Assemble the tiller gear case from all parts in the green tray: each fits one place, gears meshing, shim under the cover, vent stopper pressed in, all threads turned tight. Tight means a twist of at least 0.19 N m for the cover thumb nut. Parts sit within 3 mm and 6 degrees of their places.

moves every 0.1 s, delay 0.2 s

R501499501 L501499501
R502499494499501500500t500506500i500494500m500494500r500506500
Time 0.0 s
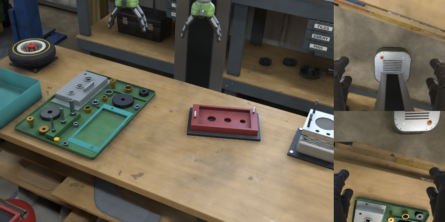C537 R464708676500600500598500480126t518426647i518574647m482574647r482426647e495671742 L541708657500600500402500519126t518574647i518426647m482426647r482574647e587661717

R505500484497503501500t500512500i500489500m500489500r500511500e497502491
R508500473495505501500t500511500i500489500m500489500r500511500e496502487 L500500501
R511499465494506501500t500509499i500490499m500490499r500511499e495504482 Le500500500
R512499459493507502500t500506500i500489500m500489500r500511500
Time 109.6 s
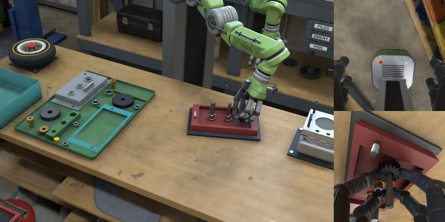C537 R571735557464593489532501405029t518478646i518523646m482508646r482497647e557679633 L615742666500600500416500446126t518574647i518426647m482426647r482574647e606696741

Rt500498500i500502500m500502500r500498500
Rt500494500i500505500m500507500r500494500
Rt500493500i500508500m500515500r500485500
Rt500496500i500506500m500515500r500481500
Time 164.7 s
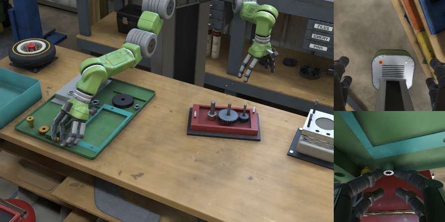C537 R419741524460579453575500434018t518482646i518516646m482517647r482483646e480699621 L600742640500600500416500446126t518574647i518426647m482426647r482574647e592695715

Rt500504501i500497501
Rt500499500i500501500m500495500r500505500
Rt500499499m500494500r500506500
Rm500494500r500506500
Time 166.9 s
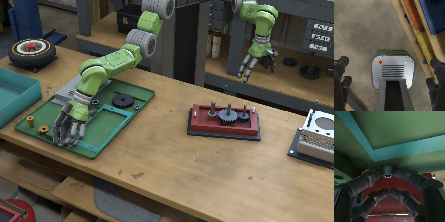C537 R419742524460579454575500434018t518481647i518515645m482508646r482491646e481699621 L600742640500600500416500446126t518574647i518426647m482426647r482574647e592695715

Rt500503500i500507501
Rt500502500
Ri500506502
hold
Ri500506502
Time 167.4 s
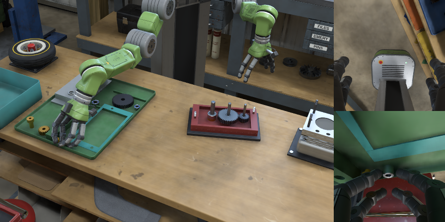C537 R419742524460579454575500434022t518481646i518518645m482511646r482488646e481699621 L600742640500600500416500446126t518574647i518426647m482426647r482574647e592695715

Ri500506502
R500498500i500506502
R500492500
R500486500i500506502
R500479500i500506502
R500477501t500502500i500499500m500501500r500499500
R500480502i500494499m500505500r500496500
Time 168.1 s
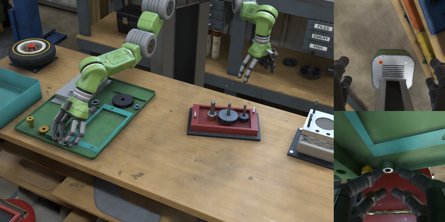C537 R419739524460579454575500434025t518482646i518522647m482511646r482488646e480699621 L600742640500600500416500446126t518574647i518426647m482426647r482574647e592695715

R500485502t500501500i500493499m500506500r500495500
R500492501
R500497501500501500500
R500499501
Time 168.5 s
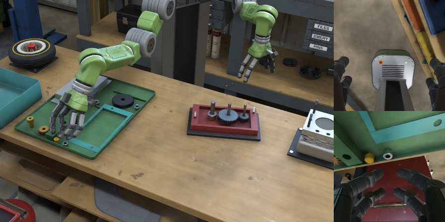C537 R419731524460579454575500434020t518483646i518519646m482516646r482484646e480697620 L600742640500600500416500446126t518574647i518426647m482426647r482574647e592695715

hold
R500499501
R500505501
R501511501
R501515502
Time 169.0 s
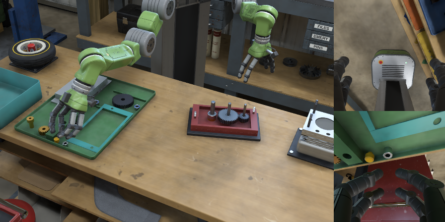C537 R419731524459579454575500434019t518483646i518518646m482517646r482483646e480697620 L600742640500600500416500446126t518574647i518426647m482426647r482574647e592695715

R501515501
R501513501
R501511501
R501508502
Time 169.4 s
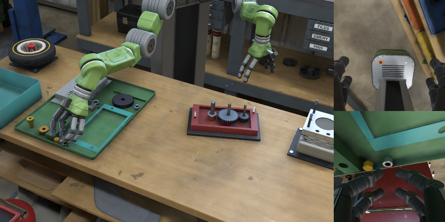C537 R419737524459579454575500434019t518483646i518518646m482517646r482483646e480698620 L600742640500600500416500446126t518574647i518426647m482426647r482574647e592695715

R500505502
hold
Ri500501501
R500499500
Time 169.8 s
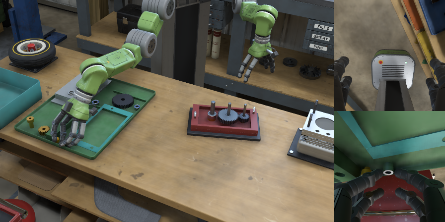C537 R419741524459579454575500434018t518483646i518516646m482517646r482483646e481699621 L600742640500600500416500446126t518574647i518426647m482426647r482574647e592695715

Rt500505500i500497501m500496501r500505500
Ri500497501
Rt500499500i500500501m500496500
Ri500501500m500494500r500505500
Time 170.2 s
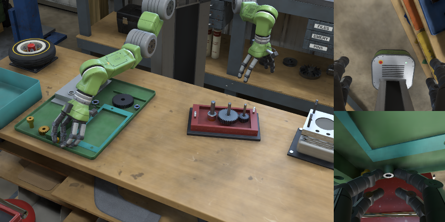C537 R419742524459579454575500434017t518483646i518516646m482517646r482483646e481699621 L600742640500600500416500446126t518574647i518426647m482426647r482574647e592695715

Rm500494500r500505500
Rr500505500
Rm500494500r500505500
Rm500495500r500505500
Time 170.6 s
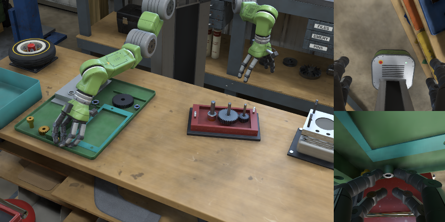C537 R419742524459579454575500434017t518482647i518515646m482511647r482489647e481699621 L600742640500600500416500446126t518574647i518426647m482426647r482574647e592695715

Rt500503499i500497499m500496498r500503498
Rt500507498i500492497m500492495r500508496
Rt500507498i500490497m500491495r500509495
Rt500504498i500494498m500494497r500506497
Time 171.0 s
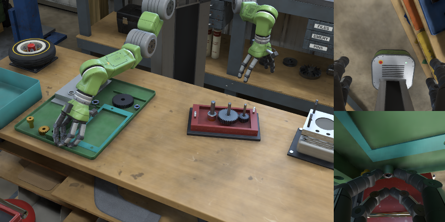C537 R419742524459579454575500434016t518483646i518515646m482507647r482493647e481699621 L600742640500600500416500446126t518574647i518426647m482426647r482574647e592695715

Rt500503499i500495499m500495498r500504498
Ri500497499m500496498
hold
R500497501t500503499
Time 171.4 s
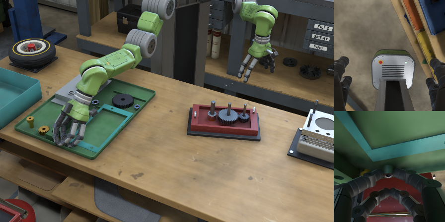C537 R419742524459579454575500434014t518484646i518513646m482506646r482494646e481699621 L600742640500600500416500446126t518574647i518426647m482426647r482574647e592695715

R500495501
R500492501
R500491501
R500489501
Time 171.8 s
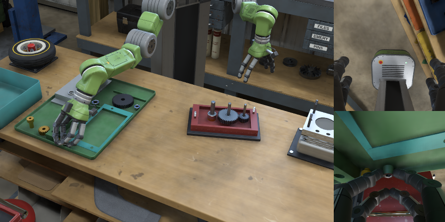C537 R419741524459579454575500434014t518484646i518514646m482506646r482494646e481699621 L600742640500600500416500446126t518574647i518426647m482426647r482574647e592695715

R501487502
R501484502
R503481502
R506477502
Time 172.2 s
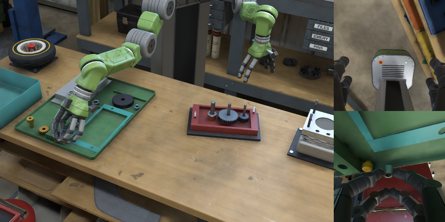C537 R419736524459579454575500434014t518484646i518514646m482506646r482494646e481698621 L600742640500600500416500446126t518574647i518426647m482426647r482574647e592695715

R510473503
R518470505
R528468508500501500500t500504499i500495499m500495498
R538471510500502500500m500494498r500506498
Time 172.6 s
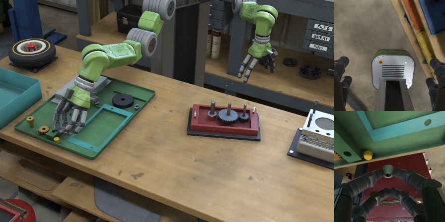C537 R422727525459579454575500434014t518484646i518514646m482506646r482494646e481697620 L600742640500600500416500446126t518574647i518426647m482426647r482574647e592695715

R546477512500503500500t500505498i500493498m500493497
R551486513501503500500t500505498i500492497m500492497r500508497
R553494513501503500500t500506498i500491496m500491496
R553499513500503500500r500508496
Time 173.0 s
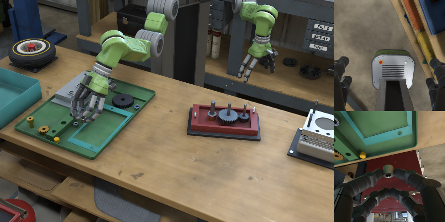C537 R436717527458578454573500432014t518484646i518514646m482506646r482494646e488699622 L600742640500600500416500446126t518574647i518426647m482426647r482574647e592695715

R553500514500503500500i500491497r500509496
R553500514
R553500514501503500500
R554500514501503499500
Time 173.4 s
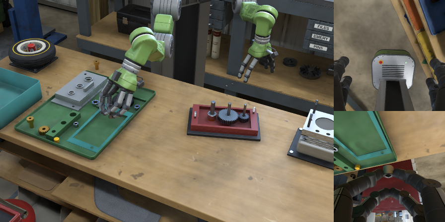C537 R461715533456578456570500429013t518484646i518513646m482506646r482494646e498704626 L600742640500600500416500446126t518574647i518426647m482426647r482574647e592695715

R554500514501503499500
R554500514500503500500
R554500514500503500500
R553500514
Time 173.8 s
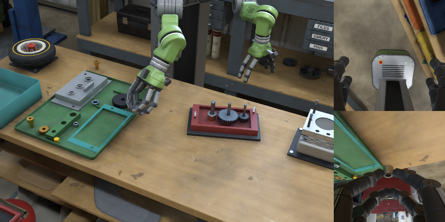C537 R483715537454579458567500426013t518484646i518513646m482506646r482494646e508705629 L600742640500600500416500446126t518574647i518426647m482426647r482574647e592695715

R553499514501502500500
R553500514501503500500
R554500513500503500500
R553499513500503499500t500505498i500493497m500492497r500507497
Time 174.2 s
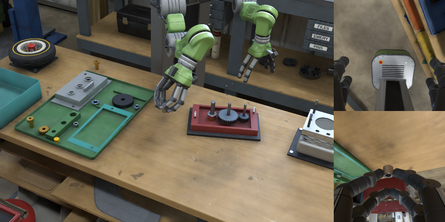C537 R505715542453578460565500424013t518484646i518513646m482506646r482494646e517705631 L600742640500600500416500446126t518574647i518426647m482426647r482574647e592695715

R552499514500503499500t500503499i500496498m500495498r500504498
R552500514500503500500t500504499i500495498r500505498
R552500514500502500500t500503499i500496499m500496498r500503499
R553500514501502499500
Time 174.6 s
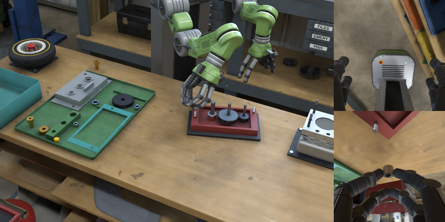C537 R527716547451578462561500421014t518484646i518514646m482506646r482494646e526703632 L600742640500600500416500446126t518574647i518426647m482426647r482574647e592695715

R552499514501502499500
R552499514500503500500i500495498
R552499514500503500500
R548499513500502499500
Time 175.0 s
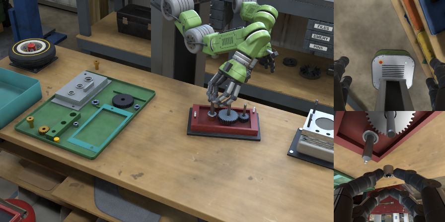C537 R546716551450579464559500419014t518484646i518514646m482506646r482493646e537698631 L600742640500600500416500446126t518574647i518426647m482426647r482574647e592695715

R540499511500501499500
R529499509500501499500i500494498m500495498r500505498
R520499506t500504499i500493498m500494498r500506498
R511499504t500503499i500495498m500496498r500504498
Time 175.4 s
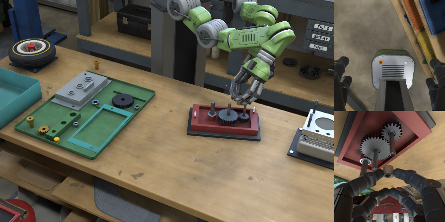C537 R568716555448578465556501417014t518484646i518514646m482506646r482493646e548692629 L600742640500600500416500446126t518574647i518426647m482426647r482574647e592695715

R504499502
hold
Ri500496499
hold
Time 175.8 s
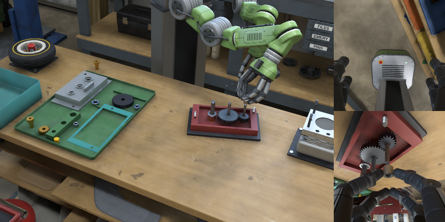C537 R573716556449579466556500417014t518484647i518514646m482506646r482493646e552690629 L600742640500600500416500446126t518574647i518426647m482426647r482574647e592695715

hold
hold
R498499500
hold
hold
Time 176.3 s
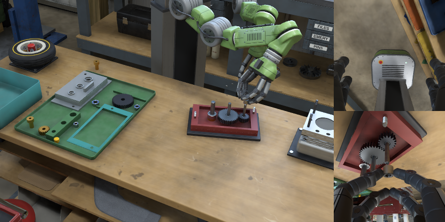C537 R573716556449579466556500417014t518484646i518514646m482506646r482493646e552690629 L600742640500600500416500446126t518574647i518426647m482426647r482574647e592695715

hold
R500501503499501501500
R501503505498501501500
R501504504
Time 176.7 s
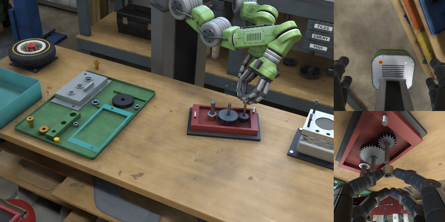C537 R572716556449579466556500417014t518484646i518514646m482506646r482493646e552690629 L600742640500600500416500446126t518574647i518426647m482426647r482574647e592695715

R500504503
R500505501
R499505501
R499503501
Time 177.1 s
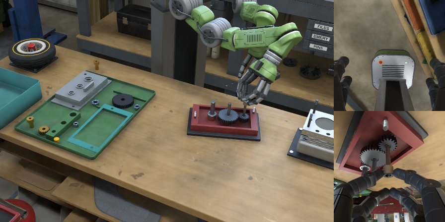C537 R573717557448578465555499417014t518484646i518514646m482506646r482493646e552691630 L600742640500600500416500446126t518574647i518426647m482426647r482574647e592695715

hold
hold
hold
R500506501
R500514501
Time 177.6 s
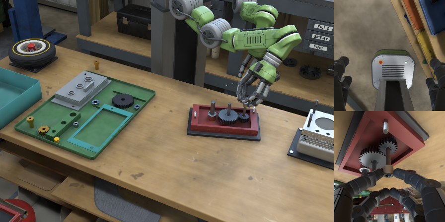C537 R573719557448578465555499417014t518484646i518514646m482506646r482493646e552692630 L600742640500600500416500446126t518574647i518426647m482426647r482574647e592695715

R499517501
R499515501
R499513501
R499511501
